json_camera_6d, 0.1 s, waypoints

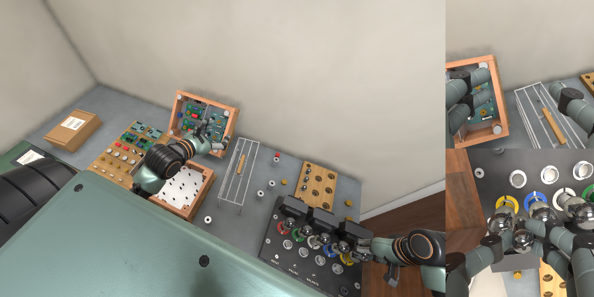R 446 331 575, 1 53 85, -87 -42 27, 9, tips 0 -13 144, 12 13 146, -12 12 146. L -15 -59 630, 57 -39 72, 76 59 -28, 59, tips 0 39 146, 12 -37 147, -12 -37 147. Base. Camera 1681, 0 -56 -83
{"right": {"position": [0.446, 0.331, 0.575], "rotation": [-0.500, 0.733, -0.460, -0.866, -0.420, 0.272], "gripper": 0.009, "thumb": [0.000, -0.013, 0.144], "index": [0.012, 0.013, 0.146], "middle": [-0.012, 0.012, 0.146]}, "left": {"position": [-0.015, -0.059, 0.630], "rotation": [0.317, -0.706, -0.633, 0.758, 0.589, -0.278], "gripper": 0.059, "thumb": [0.000, 0.039, 0.146], "index": [0.012, -0.037, 0.147], "middle": [-0.012, -0.037, 0.147]}, "base": [0.000, 0.000, 0.000]}

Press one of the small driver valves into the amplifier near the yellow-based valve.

{"right": {"position": [0.432, 0.385, 0.595], "rotation": [-0.443, 0.781, -0.440, -0.897, -0.387, 0.216], "gripper": 0.000, "thumb": [0.000, 0.021, 0.122], "index": [0.012, -0.017, 0.129], "middle": [-0.012, -0.018, 0.129]}, "left": {"position": [-0.014, -0.060, 0.631], "rotation": [0.316, -0.707, -0.633, 0.759, 0.589, -0.279], "gripper": 0.059, "thumb": [0.000, 0.039, 0.146], "index": [0.012, -0.038, 0.147], "middle": [-0.012, -0.038, 0.147]}, "base": [0.000, 0.000, -0.001]}
